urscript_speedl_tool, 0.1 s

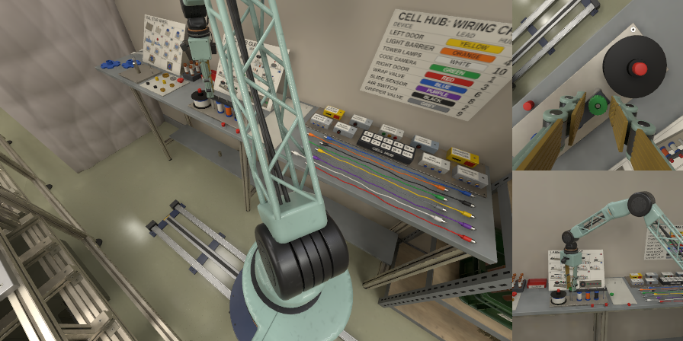R -233 495 932, 0 100 0, -11 0 99, 39. Base. Camera 612, 0 77 63, 100 0 0

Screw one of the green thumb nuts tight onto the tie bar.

speedl(in_tool([-0.004, 0.003, 0.002, 0.00, 0.00, -1.58]), a=5)
rq_move(199)
set_base([0.000, 0.000, 0.00])
